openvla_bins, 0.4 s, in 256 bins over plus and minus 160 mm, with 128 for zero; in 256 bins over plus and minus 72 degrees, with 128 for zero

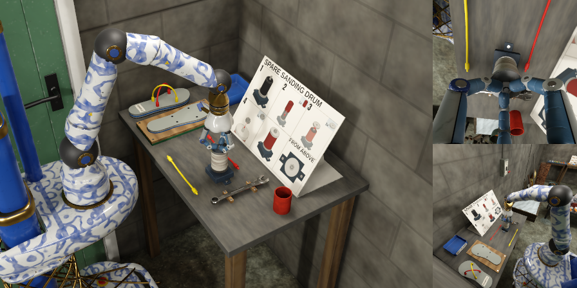R 9 13 1748, 1 77 64, 98 -13 15, 12, tips 0 -12 132, 14 9 132, -12 5 132. Base. Camera 1248, 0 -77 -64

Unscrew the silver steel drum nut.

128 128 128 127 63 74 0 128 128 128 128 128 128 128 128 128 128 128 128
